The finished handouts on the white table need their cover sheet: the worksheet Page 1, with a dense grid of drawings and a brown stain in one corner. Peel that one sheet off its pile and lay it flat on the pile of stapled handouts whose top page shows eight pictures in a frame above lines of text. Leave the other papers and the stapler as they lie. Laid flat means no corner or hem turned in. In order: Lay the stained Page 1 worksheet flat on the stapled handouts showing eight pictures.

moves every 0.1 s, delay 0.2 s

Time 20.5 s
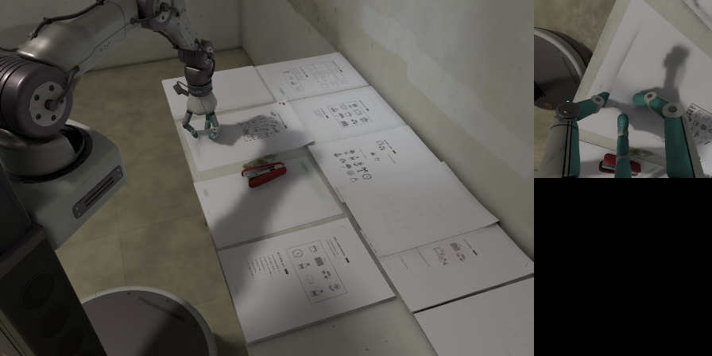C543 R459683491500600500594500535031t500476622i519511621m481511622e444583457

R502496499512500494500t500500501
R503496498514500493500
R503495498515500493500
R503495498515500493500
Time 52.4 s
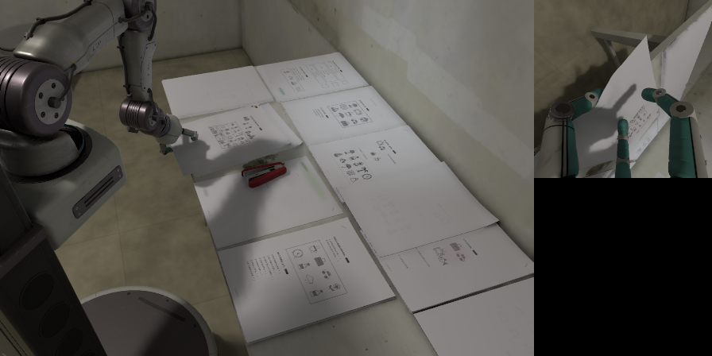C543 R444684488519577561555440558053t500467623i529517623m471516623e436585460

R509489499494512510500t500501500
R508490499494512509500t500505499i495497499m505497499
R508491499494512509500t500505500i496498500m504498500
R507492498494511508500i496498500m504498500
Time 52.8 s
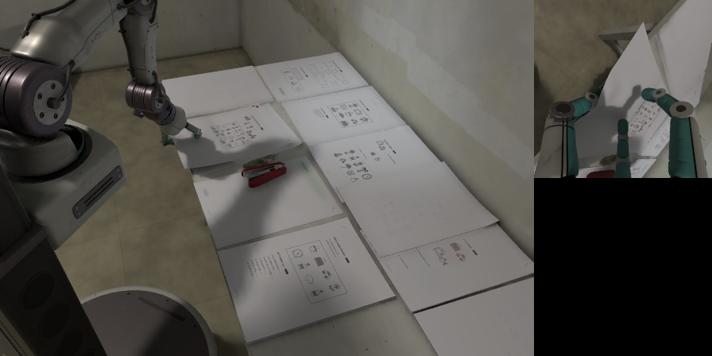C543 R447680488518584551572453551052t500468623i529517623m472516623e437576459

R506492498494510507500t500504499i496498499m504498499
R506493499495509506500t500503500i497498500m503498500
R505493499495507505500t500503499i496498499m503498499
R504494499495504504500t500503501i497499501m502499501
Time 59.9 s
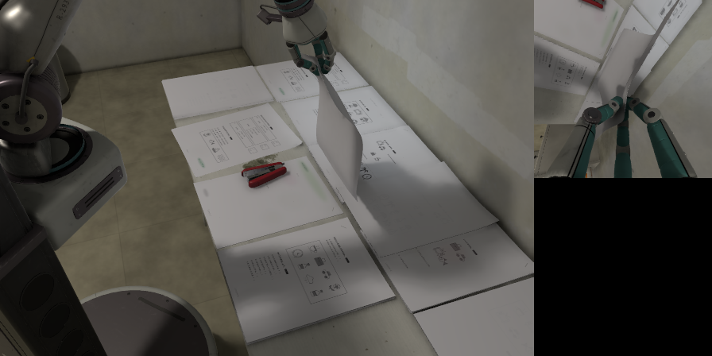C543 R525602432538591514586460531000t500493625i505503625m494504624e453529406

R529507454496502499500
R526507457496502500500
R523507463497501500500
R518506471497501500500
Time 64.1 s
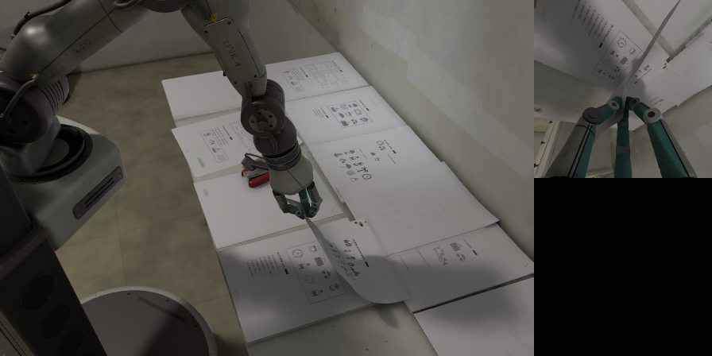C543 R516648389530595500585473546000t500493625i505503625m494504624e471544389

R485530490500500511500
R486529491500500510500
R489525493500500508500
R493518496500500506500
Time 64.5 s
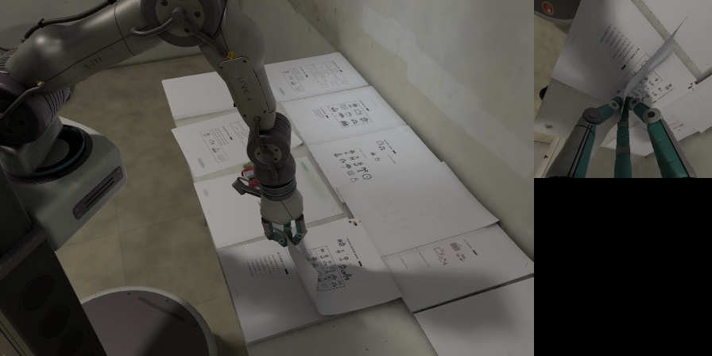C543 R509662384513599499588489546000t500493625i505503625m494504624e477553385

R496509498
hold
hold
hold
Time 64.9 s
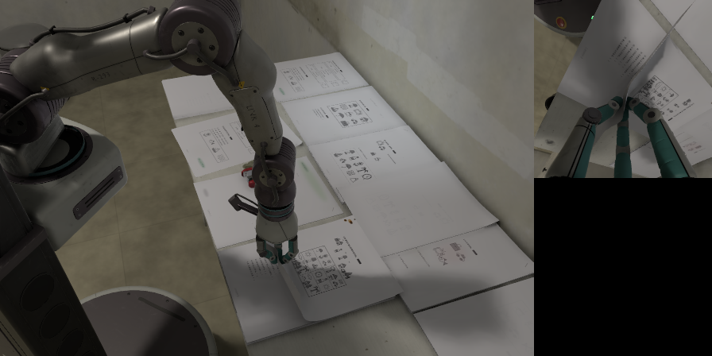C543 R506670381504600500589496546000t500493625i505503625m494504624e481560383

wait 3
R493503498500500501500
R487506496500500502500
R485508495500500502500
R486509496500500502500
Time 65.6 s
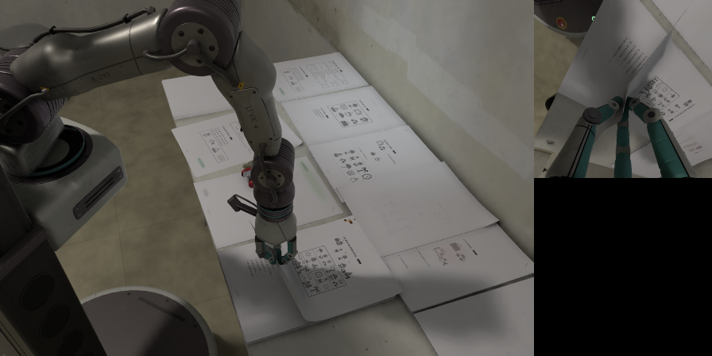C543 R505670381504600500589497546000t500493625i505503625m494504624e481560383

R488511496500500502500
R490511497
R494507499500500501500
R498502500
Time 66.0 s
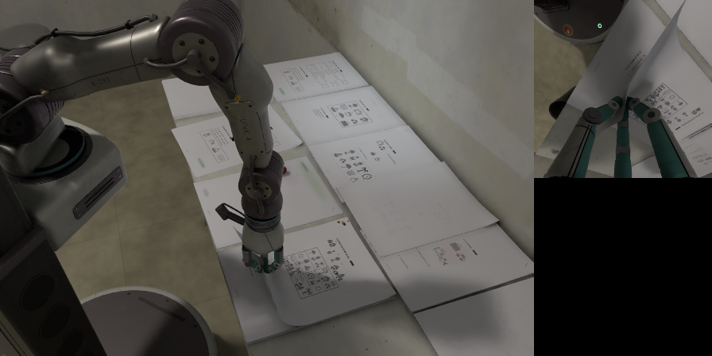C543 R499674379501600500589499546000t500493625i505503625m494504624e481563381

hold
hold
R498502500t500508496i493496495m507496496
R496504499t500504497i497498497m504498497
R494506498t500497498i504502498m498501499
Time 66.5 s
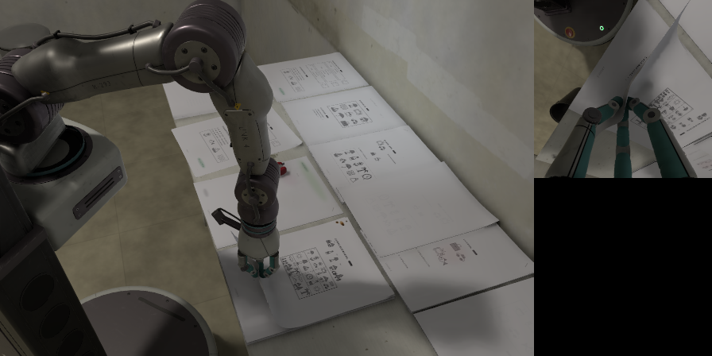C543 R497676378500600500589500546000t500493625i505503625m494504624e482564380

R493506498t500498498i503502499m499501499
R493506498t500492498i509505499m493504499
R493506498t500495499i505503500m496503500
R493506498t500492500i507504500m492504500
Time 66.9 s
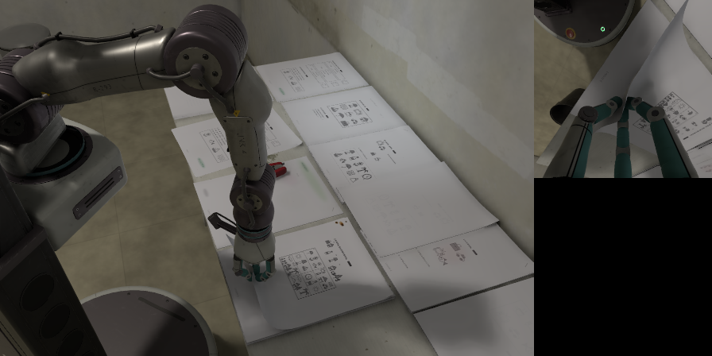C543 R495679378500600500589500546003t500492624i507504623m493504623e482566379

R494506498i505503500
R495505499t500494500i506503500m494504500
R494504499t500495500i505503500m495503500
R494503499t500494500i505503500m495503500
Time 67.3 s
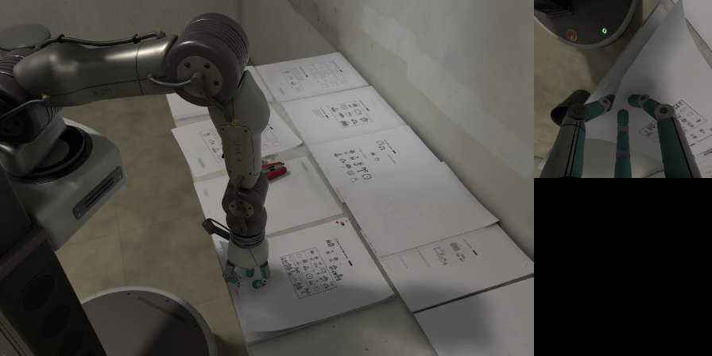C543 R492681377500600500589500546018t500484623i514508623m486508623e483568378

R494503498t500495500i505503500m495503500
R494502498t500495500i505503500m495503500
R494501498t500495500i505503500m495503500
R493500498t500495500i504502500m496502500
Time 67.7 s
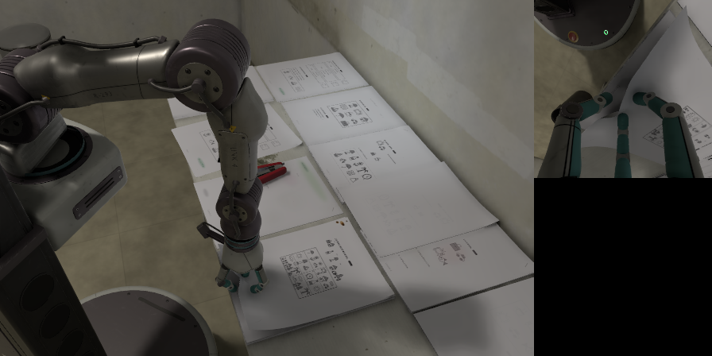C543 R490683376500600500589500546031t500477623i519511623m481511623e483569377

R493500498m497502500
R495500499
hold
hold
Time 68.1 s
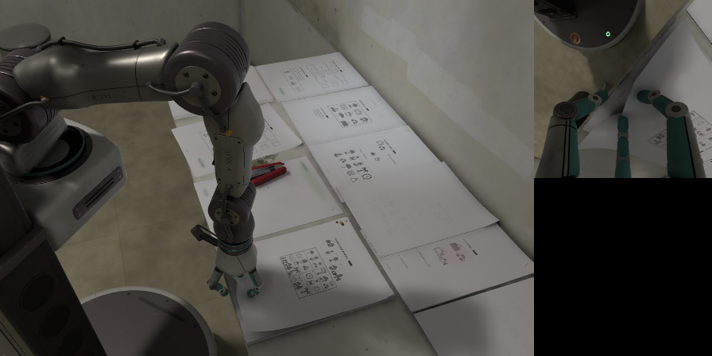C543 R487683375500600500589500546042t500472623i524514623m476514623e483569375

hold
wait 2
R500498501
R500491501500500498500
R501483502499500497500
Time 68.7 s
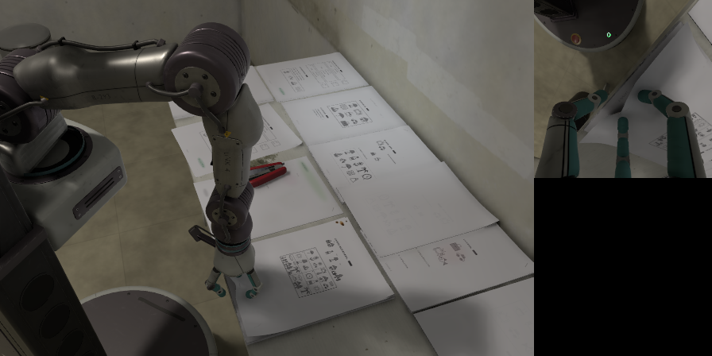C543 R486683375500600500589500546044t500471623i524514623m475514623e483569375

R505479504499500495500
R509480506499500494500
R513487508499500495500
R515495508500500496500
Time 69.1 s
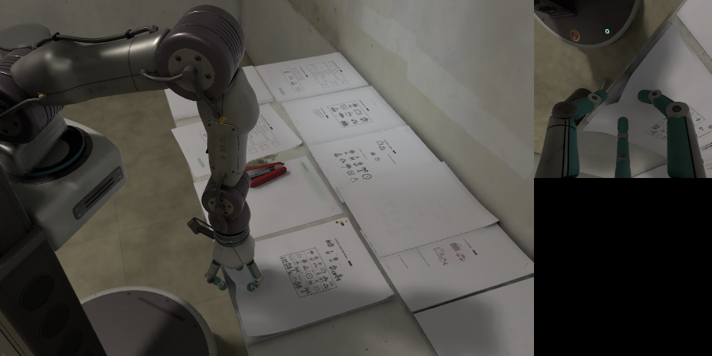C543 R488677375505600499589496546044t500471623i524514623m475514623e481563376

R510499505
hold
R500500501
hold
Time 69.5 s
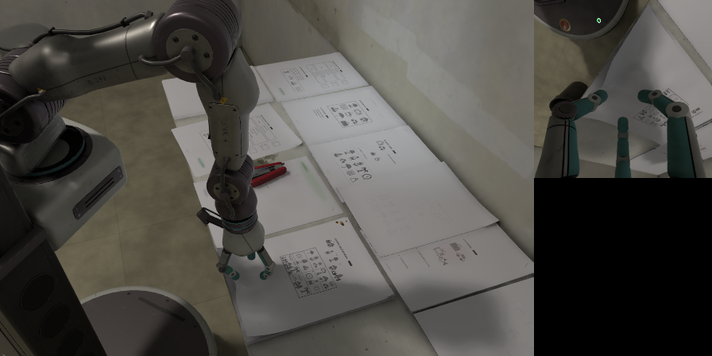C543 R493674378510599498588491546044t500471623i524514623m475514623e480560380

R500501501
R502508501500500501500
R504514502500499502500
R503515501500499502500
R501513500500500502500
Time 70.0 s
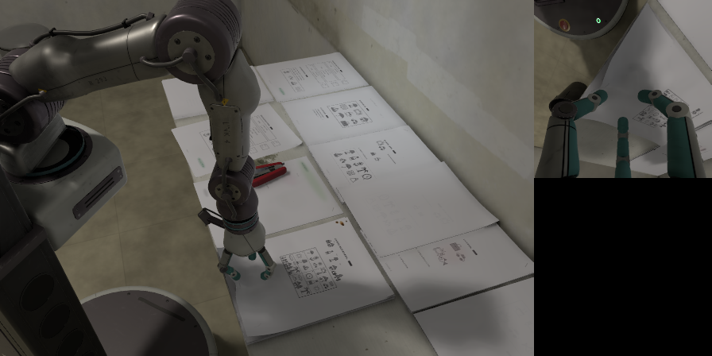C543 R493675378510600499588492546044t500471623i524514623m475514623e481562380

R498511500500501502500
R497510499500500502500
R497509499500500502500
R497507500500500502500
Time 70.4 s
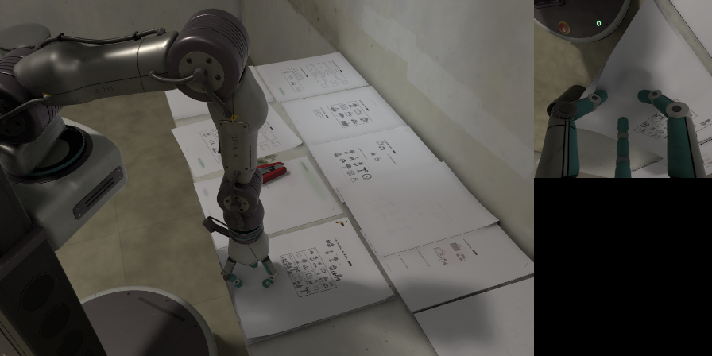C543 R494681379506600499589495546044t500471623i524514623m475514623e483568380

R498505500
R498505500500500501500
R499504500
R499503500
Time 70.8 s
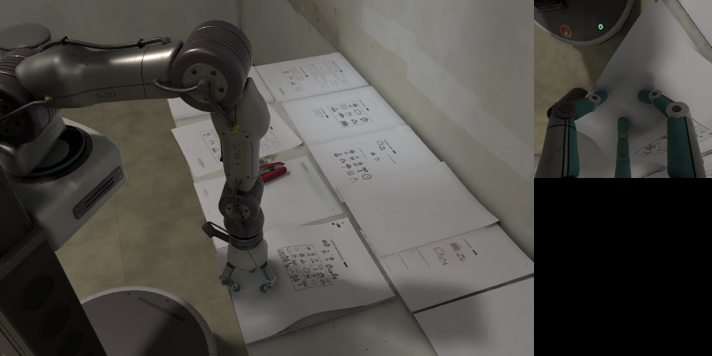C543 R493684378504600499588497546044t500471623i524514623m475514623e484571379

R500502500
R500501500
hold
Ri501500500
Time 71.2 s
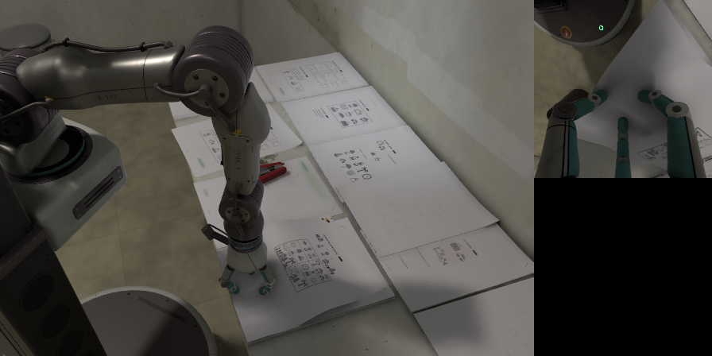C543 R493686378503600500589497546044t500471623i524514623m475514623e484572379

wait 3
R501500501t500497500i503502500m498501500
R502499502t500494500i506504500m495503500
R503500502t500493500i507504500
R503500502t500492500i507504500m495503500
R502500502t500493500i503502500m496502500
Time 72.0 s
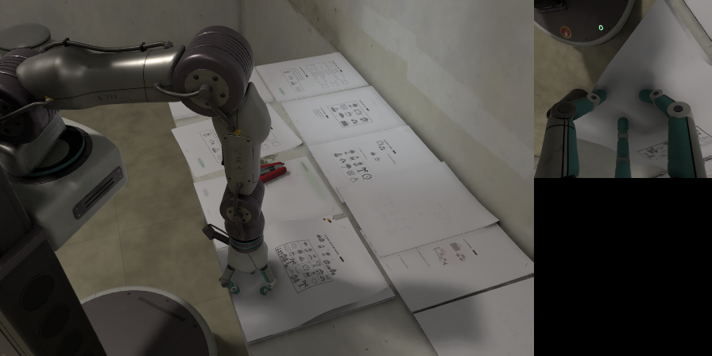C543 R493686378503600500589497546048t500469623i527515623m474515623e484572379

R502500502t500491500i505503500m494503500
R503500502t500493500
R503500501t500492500i507504500m494503500
R503500501t500494500
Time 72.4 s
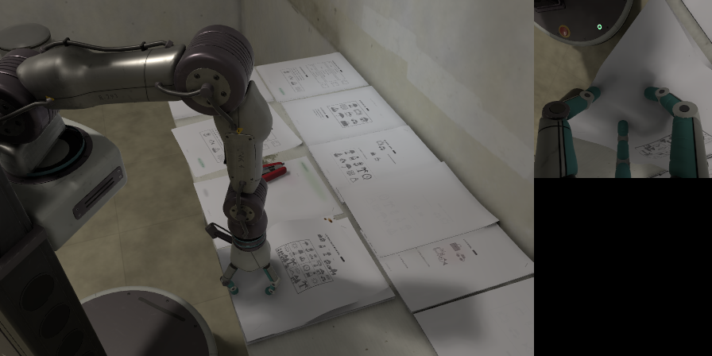C543 R494686379503600500589497546062t500461623i532518623m469518623e484572380

R503500502t500493500i508504500m495503500
R502500502
R502500502t500494500m495503500
R502500502t500497500i501501500
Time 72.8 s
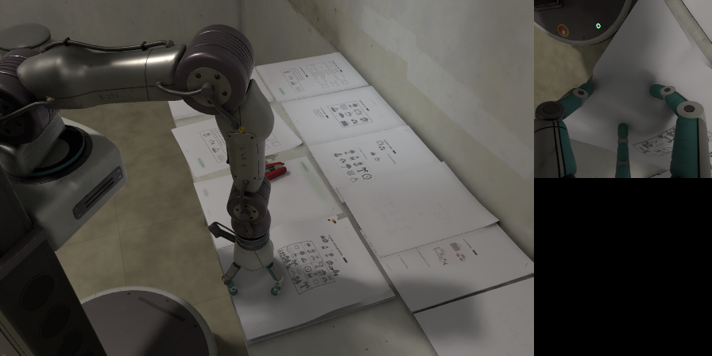C543 R496686379503600500589497546076t500452623i538522623m464521623e484572381

R503500502t500499500i502501500m495503500
R503500501t500501500
R503500501t500499500i504502500m495503500
R502500502
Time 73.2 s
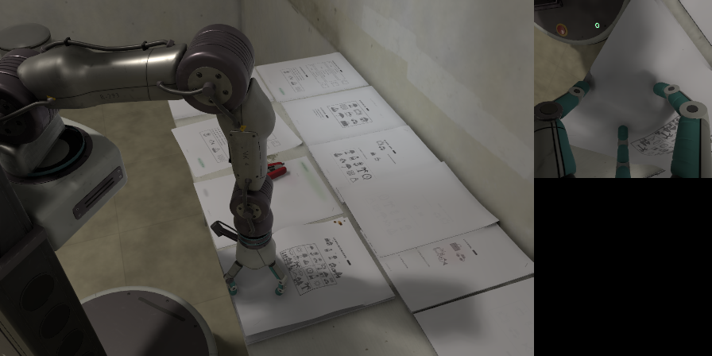C543 R497686380503600500589497546085t500448623i542524623m459524623e484573381

R502500502t500497500i504503500m496503500
R502499502t500497500i504502500m496502500
R503499502t500496500i504502500m496502500
R503500502t500496500i504502500m496502500
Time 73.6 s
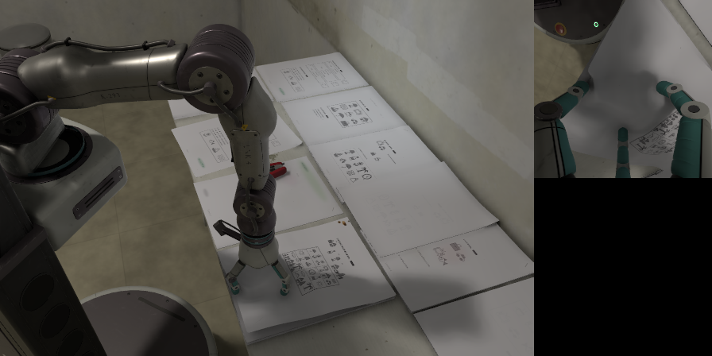C543 R498686381503600500589497546092t500447623i545526623m455526623e485573382

R503500502t500496500i504502500m496502500
R502500502t500496500i504502500m496503500
R502500501t500497500i503502500
hold
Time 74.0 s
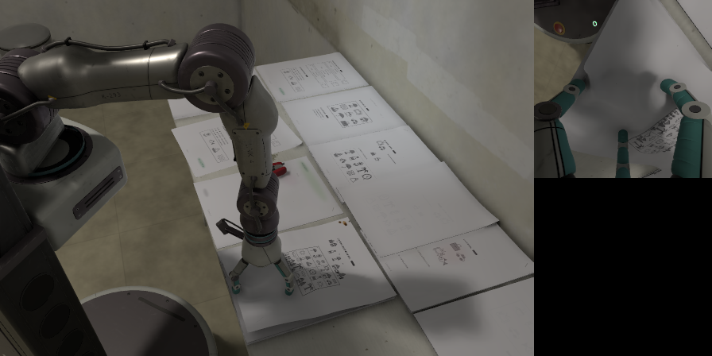C543 R499686381503600500589497546102t500442623i550529623m450529623e485573382

Rt500499500
R500500501
hold
hold
hold
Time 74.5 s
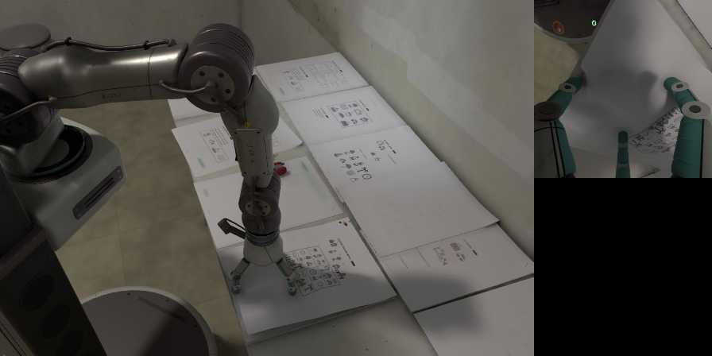C543 R500686382503600500589497546109t500439623i553530623m447530623e485573383

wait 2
R500497500
R500493500
R499489500500500499500
R498486500500500498500
R498482500500500497500
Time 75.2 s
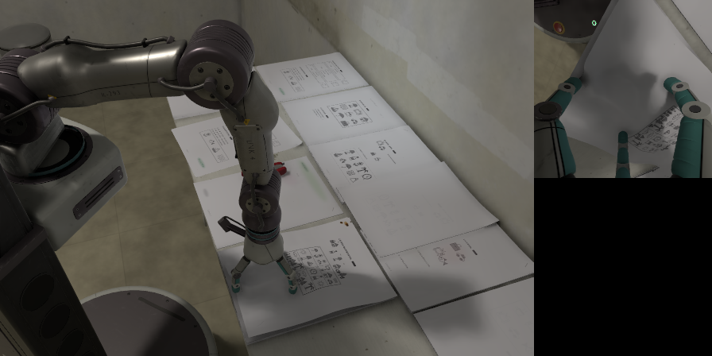C543 R500684382503600500589497546109t500439623i553530623m447530623e484572383

R498479500500500496500
R497478499499500495500
R496478499499500495500
R495481499500500497500
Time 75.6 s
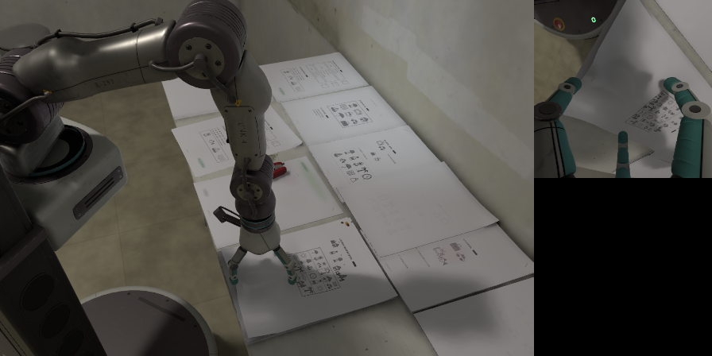C543 R499676381509600499588493546109t500439623i553530623m447530623e482564383

R495486499500500498500
R497493500
R499498500
R500500500500500500500
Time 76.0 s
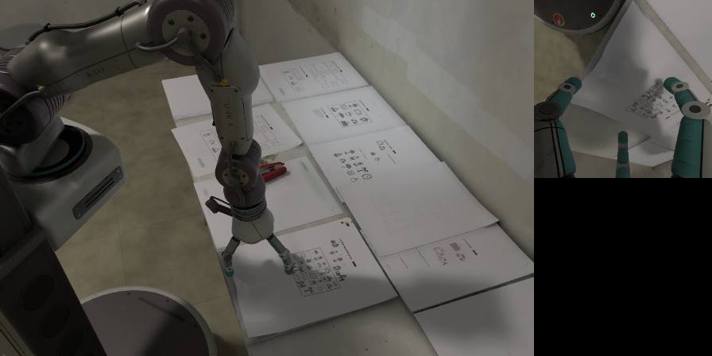C543 R497669381513599499588489546109t500439623i553530623m447530623e479556383

hold
R499498500t500497500i503502500m497502500
R497490498499500497500
R494480496499500494500t500496500i504503500m495503500
R490469493498500491500t500497500
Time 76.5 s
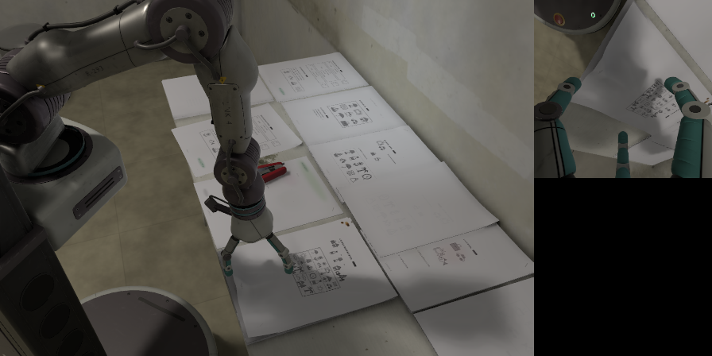C543 R497668381514599498588488546112t500437623i554531623m446531623e478556382

R486461491497501488500t500496500i503502500m497502500
R484460492497501489500
R485463493498500493500
R488471494499500498500
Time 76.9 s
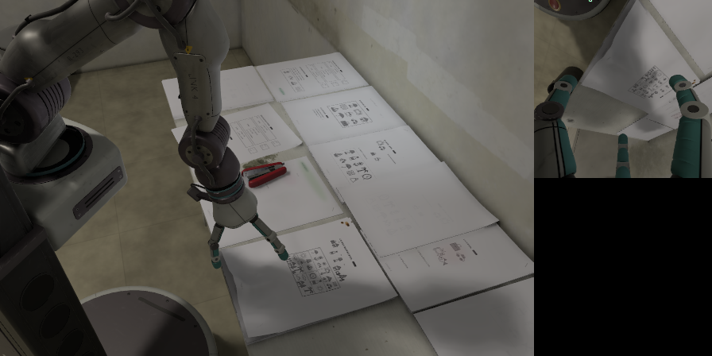C543 R493653377529596496585476546119t500432623i559534623m441534623e471544381

R491480496500500502500
R496490498
R499497499500500501500
hold
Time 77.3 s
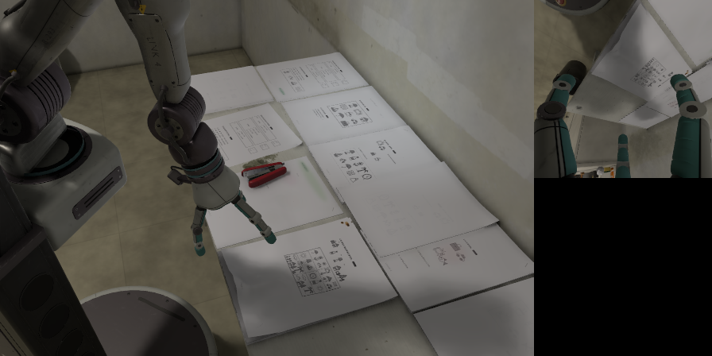C543 R488642375531595494585475547119t500431623i559534623m441534623e460533381

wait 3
R501500501
R501501501
hold
hold
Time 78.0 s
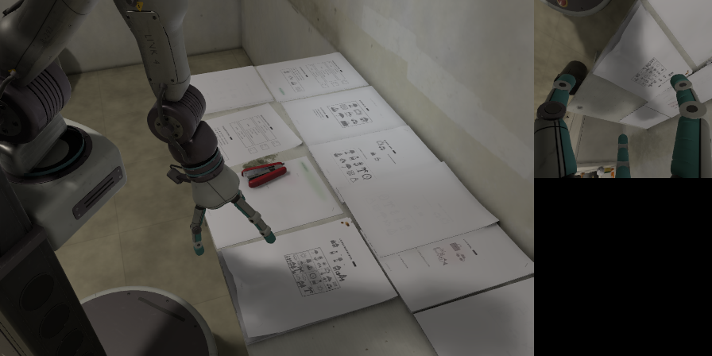C543 R488642375531595494585476547119t500431623i559534623m441534623e459532381

hold
hold
hold
hold
